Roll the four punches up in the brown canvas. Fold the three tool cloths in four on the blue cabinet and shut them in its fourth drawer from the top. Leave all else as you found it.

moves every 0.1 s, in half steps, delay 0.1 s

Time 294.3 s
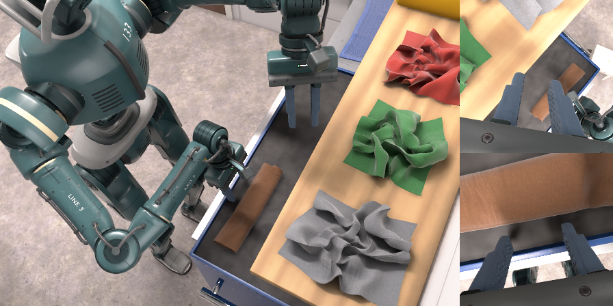C559 R475753372518598490450500413056e418709319 L512666358500587451400500500028e500662445

R504510500
R511504496501500497500
R516500491498502497500
R518498487497502495500
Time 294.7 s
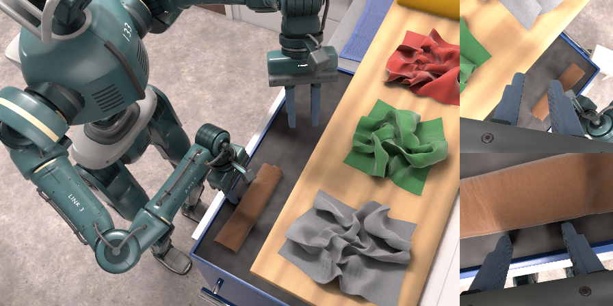C559 R477755371519598489450500414056e418709319 L512666358500587451400500500028e500662445

R521498488496500493500
R522500487496500493500
R524500486496500493500
R527500482496500493500
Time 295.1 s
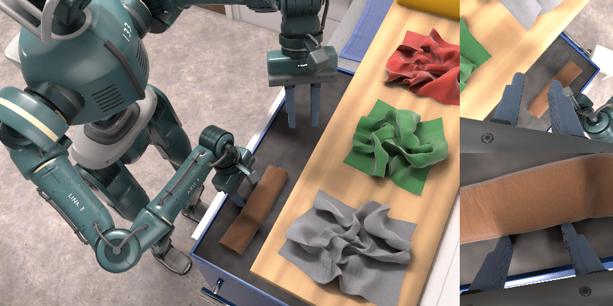C559 R482755368524596486450500414056e419708319 L512666358500587451400500500028e500662445

R528500484496500493500
R524500486497500495500
R517500490498500497500
R510498494
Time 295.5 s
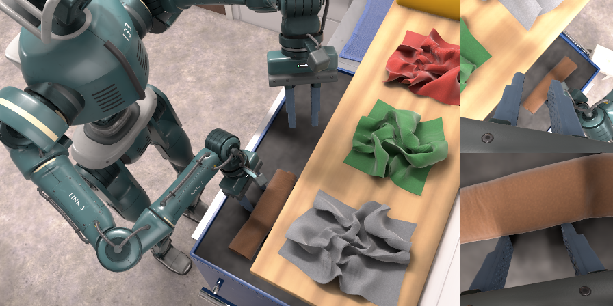C559 R487755365528595484450500414056e419708319 L512666358500587451400500500028e500662445

hold
hold
hold
R510502494499498498500
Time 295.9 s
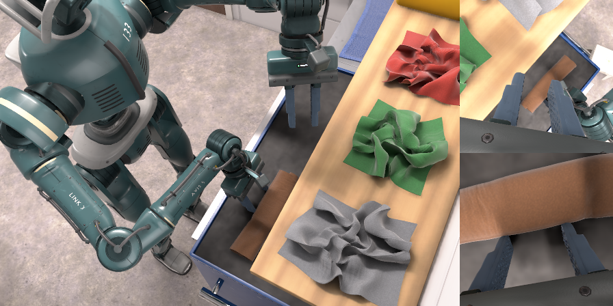C559 R488754365528595484450500414056e420708319 L512666358500587451400500500028e500662445

R521502488498498497500
R532500479497500495500e510486501
R543500475497500495500e511488503
R547502473497500495500e511494507
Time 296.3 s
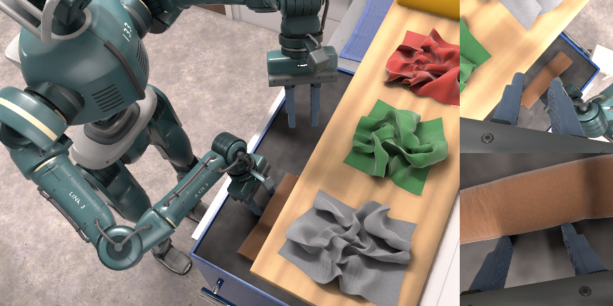C559 R494754361531593482450500413056e421706320 L512666358500587451400500500028e500662445

R545502474497500495500
R544502472497500495500
R547500473496500493500
R547500473496498493500
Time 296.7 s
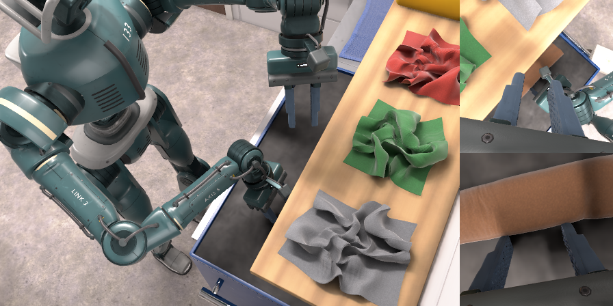C559 R505754355535592480450500413056e424705322 L512666358500587451400500500028e500662445

R543502475497498495500
R535502480497500495500
R526500485
R514500492
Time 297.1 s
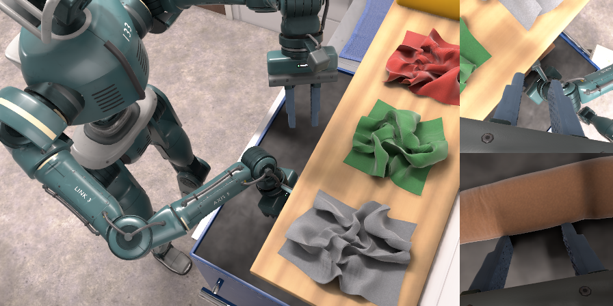C559 R512754351538590479451500413056e426704324 L512666358500587451400500500028e500662445

R505500497
hold
hold
hold
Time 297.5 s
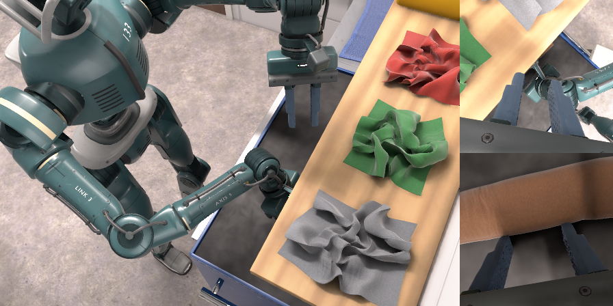C559 R513754350538590478451500413056e426704324 L512666358500587451400500500028e500662445

R510502494499500498500
R521502488
R533500481498500497500
R542500476498500497500
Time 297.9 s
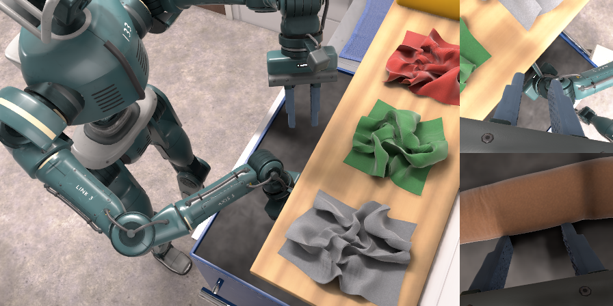C559 R517754348540589478451500413056e428704326 L512666358500587451400500500028e500662445

R544500472498500497500
R545500474497500495500e521488520
R545502474e523486524
R545502474496500498500
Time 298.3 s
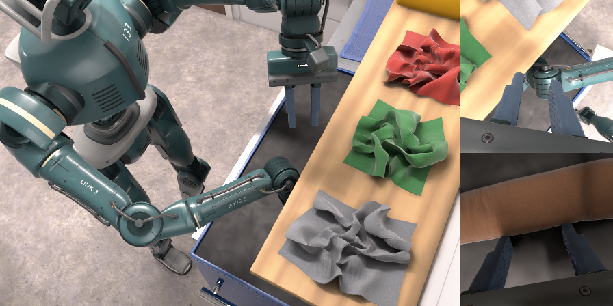C559 R529754342542587476450500413056e433701331 L512666358500587451400500500028e500662445

R543500475497500495500
R543500475497500495500
R536502479
R524500486499500498500
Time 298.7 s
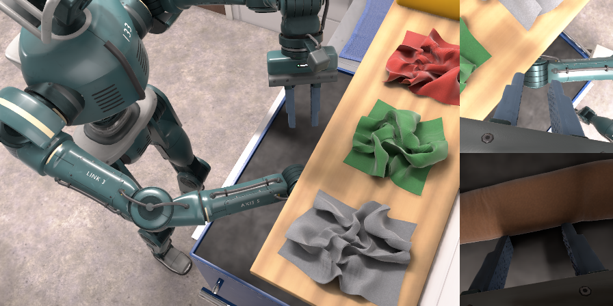C559 R536754337544586474450500413056e438700339 L512666358500587451400500500028e500662445

R512500493
hold
hold
hold
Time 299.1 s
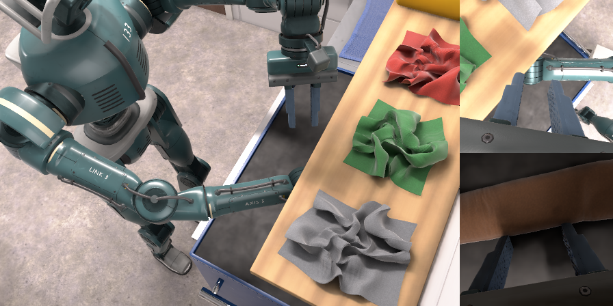C559 R538754336545586474450500413056e439699340 L512666358500587451400500500028e500662445

R487500505500500500497
R469500514499500498506
R448496518
R434492522
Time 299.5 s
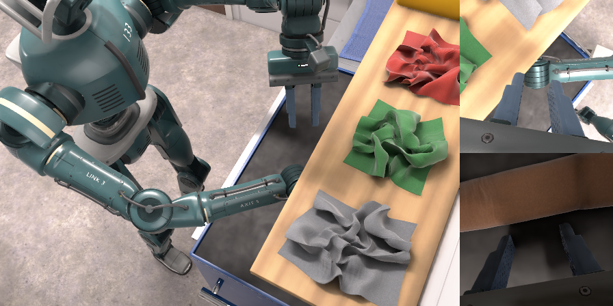C559 R531754339545585474450500413052e434702332 L512666358500587451400500500028e500662445

R429490521e455504443
R429490518501500502497e456498449
R430486515501496502500
R426484513501492502500
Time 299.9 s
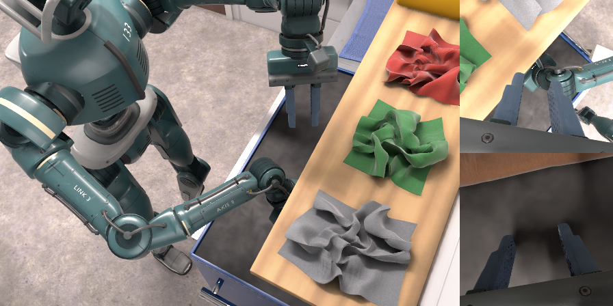C559 R516751343546585475452500413049e424702321 L512666358500587450400500500028e500662445

R422480508501486502500
R419476503501480502495
R415468496501476502500
R413462493501476502500e426474448
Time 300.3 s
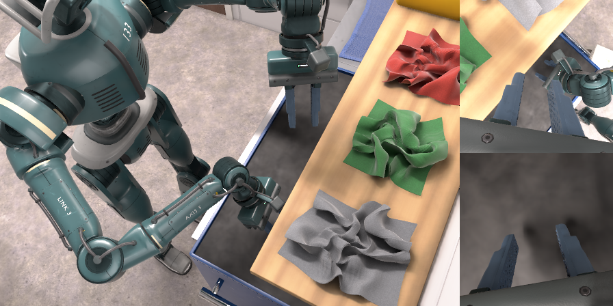C559 R495745343549586483466500406044e409701309 L512666358500587450400500500028e500662445

R417458488501476502500
R425456486499476503496
R434452483499474503500
R446448478502474503497
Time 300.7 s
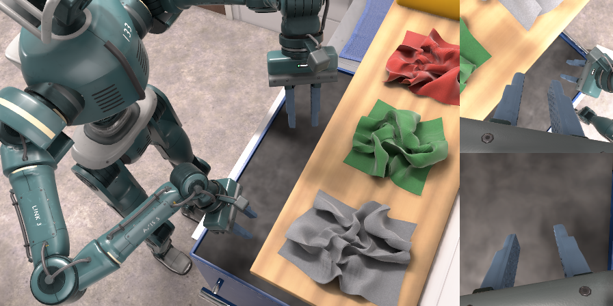C559 R480736340550586490482499402040e392695300 L512666358500587450400500500028e500662445

R456440477501474502500
R464434477500472500500
R465428476499472503500
R467420475499472503495
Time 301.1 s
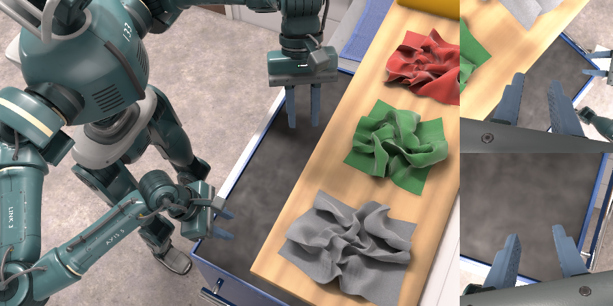C559 R471721335550586501503500400037e379687296 L512666358500587450400500500028e500662445

R470418476501474502500
R474418478500474500500
R479418480500474500500
R486418480501474502497e493470500 Le500500500
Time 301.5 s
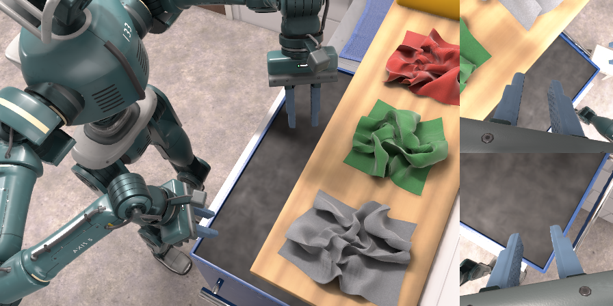C559 R465703330549586511523500403032e373681295 L512666358500587451400500500028e500662445

R496414477501478502500 L501500497
R504408475500482500500 L501500495
R511408471500482500500 L503502494
R520414470500482500500 L502502492
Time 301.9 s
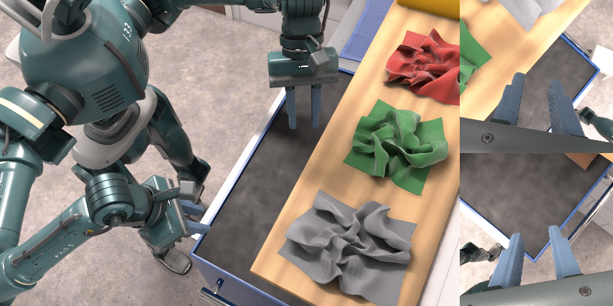C559 R466682324546586519539500408029e377674296 L512666357500587451400500500028e499662444

R527430471500482500500 L503502489
R531450473500482500500 L505504488498500501500
R536474474500490500500 L505506485
R540492477498496501500 L507508480
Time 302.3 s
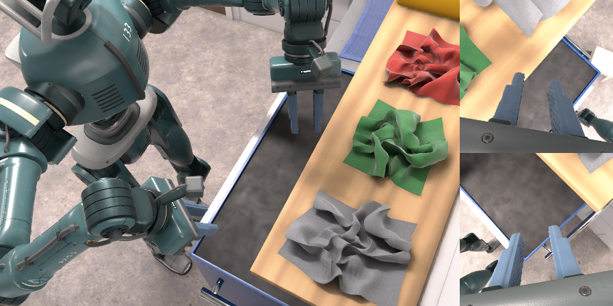C559 R472671318544586525550500413029e388669298 L513667355500587450400499500028e498662442

R547504477 L508512474
R553506476e538490513 L511516471
R559510478e541488515 L512520465
R561512478 L513522462
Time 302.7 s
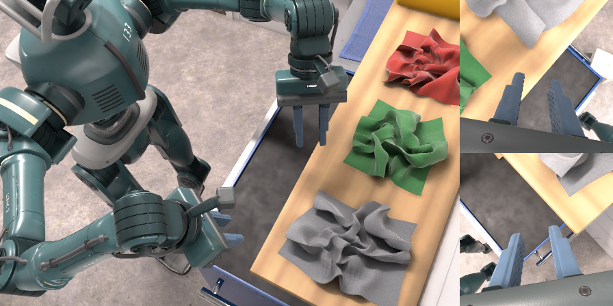C559 R484672313543587525550500414029e398667301 L515670348499587450400499500028e496662436

R554512485 L510518466
R541512490 L509514476
R520506495 L505508488
hold
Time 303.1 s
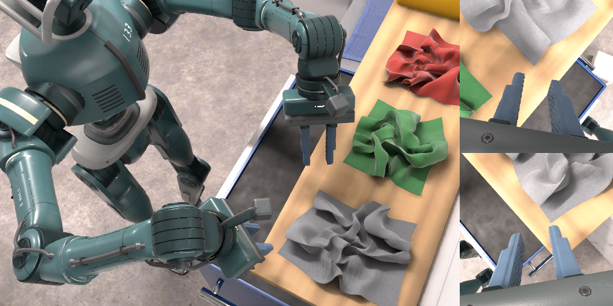C559 R493674311543587525550500413029e405666304 L517674342500587450400499500028e493662431

R500500500
hold
hold
R504504500502498499500 L501504495499502498500
R512508500502494496500 L500508488497506499500
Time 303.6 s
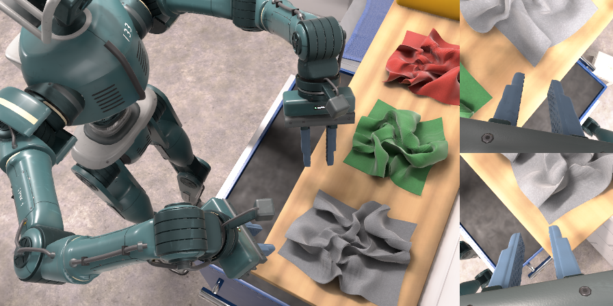C559 R493674311543587525550500413029e405666304 L517674342500586450400500500028e493662431

R519512501504490495500 L500512479494508501500
R522514501506488494500 L499516475493510500503
R524516502505488493500 L501520474493512500500
R524516502503488494500 L500518477493512500500
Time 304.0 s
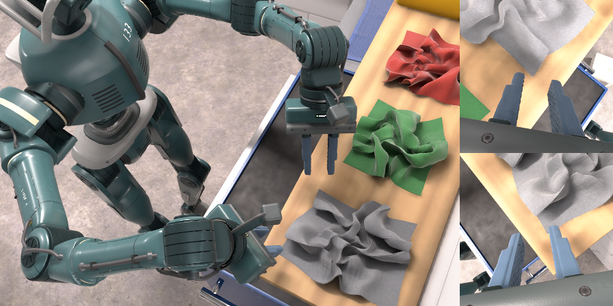C559 R497677311545584531557500418029e408669305 L517677338496584446400500507031e491664428

R520512502504492495500 L501514481493510500500
R513510502502494496500 L501510486496506500500
R505506501
R502502499
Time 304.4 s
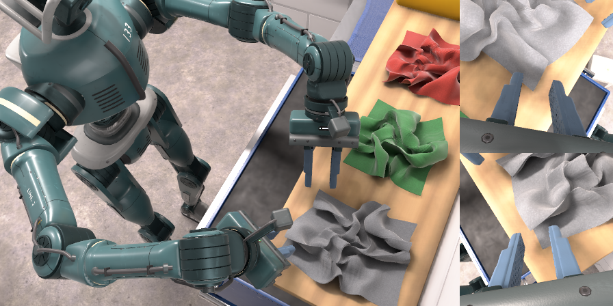C559 R501680312545582536562500421029e410670306 L517680334493582443401500513031e490665426

hold
hold
hold
R503502501 L500504496
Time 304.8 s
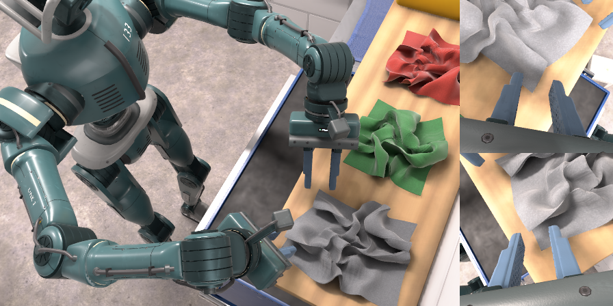C559 R501680312545582535562500421029e411670306 L517680334493582443401500513031e490665426

R505506501 L500506493
R506508503 L500508493
R506508503 L500508493
R506508503 L500508493498502501500
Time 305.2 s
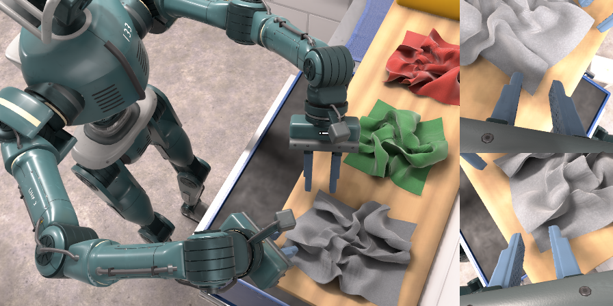C559 R502681312545582535561500421029e411670307 L517681332493582443401500513031e489665425

R505508501 L500508493
R505508501 L500510496
R503510501 L501510497
R500510500 L502510499
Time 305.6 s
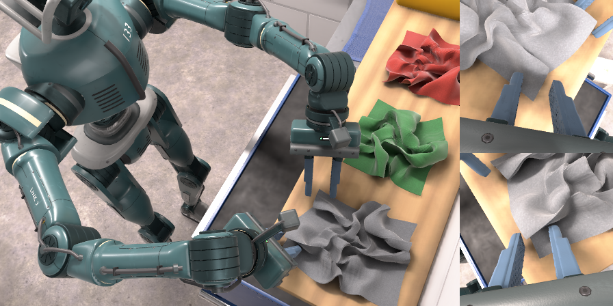C559 R504683312546582535561500421029e412671307 L517683331492582443401500514031e489666424

R500510500 L499508498
R500508500 L500508500
R500508500 L500508500
R500500500 L502498499
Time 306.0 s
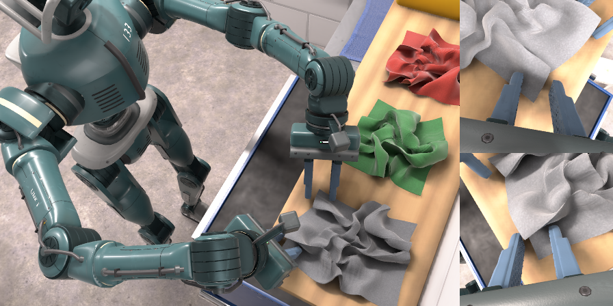C559 R504684312546581535561500421029e411672307 L517685331492582443401500514031e489667425

hold
hold
hold
hold
hold
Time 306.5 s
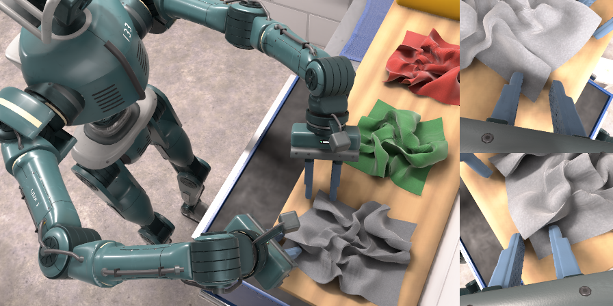C559 R503684312546582535561500421029e412672307 L517684331492582443401500514031e489667424

R500502500 L501500502
R500504500 L500504504
R500506500 L500508504
R500508500 L501510502
R500510500 L501510502
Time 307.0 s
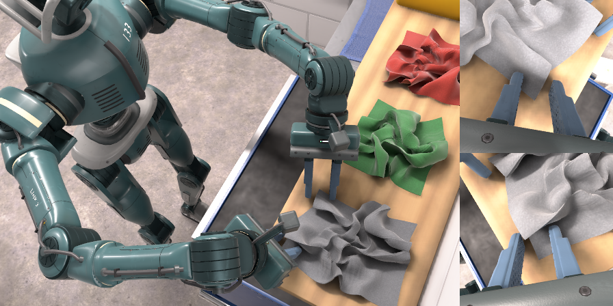C559 R503684312546581535561499421030e411672306 L517686332492582443401500514031e490668425

L503510501
L502510499
L502512499
R502510499500498504497 L502510499503500501496
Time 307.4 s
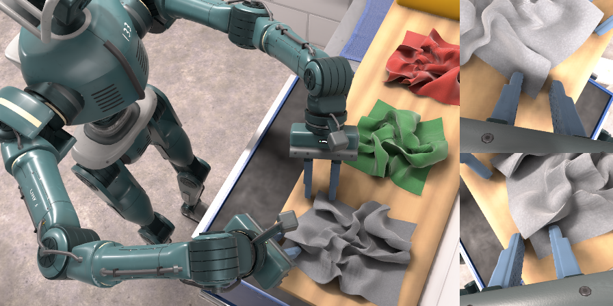C559 R503684313546581535561499421030e411673306 L517686332492581442401501514031e491669426

hold
R502510499501500502500 L500512500
hold
R500510500501500502497 L499510498502500503496
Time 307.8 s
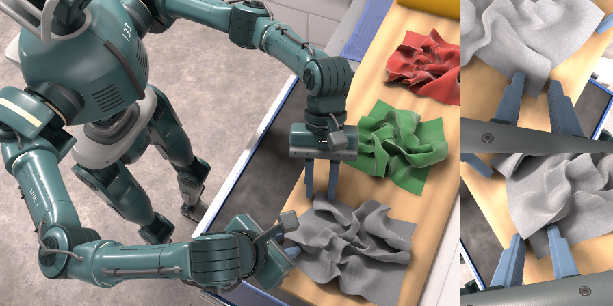C559 R503684313546581535562499421024e411672307 L517686332493581442401501514024e491669426

hold
R502510499499500503495 L497510499503500501496
hold
R500510500
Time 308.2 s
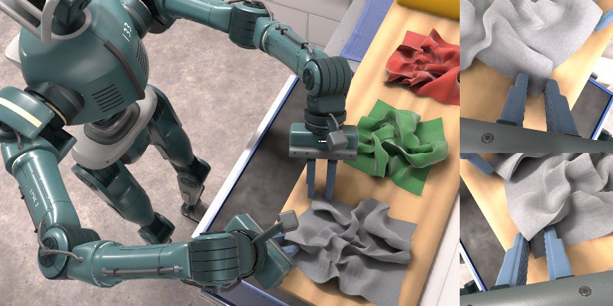C559 R503684313546582535562499421020e411672306 L517686332493581442401501514020e491669426

L499510498502500503500
R500510500502500503497 L497512499502500503495
R500512500502500503497
R502510499 L499510498
hold
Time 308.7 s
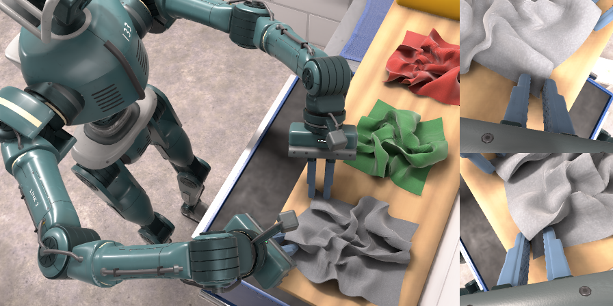C559 R503684313546582535562500421017e411672306 L517686332492581442401501514015e491669426

R502510499501500502495 L499510498503500501497
L496510498
R502512499
R502510499499500503500
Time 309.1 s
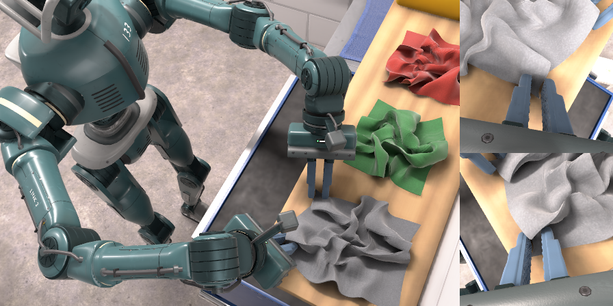C559 R503684313546581536562500421014e411673306 L516686332493581442401501514013e491669426

R502510499499500503496 L499512498501500502496
hold
hold
R502512499 L499510498
R502512499501500502497 L499510498504500502497
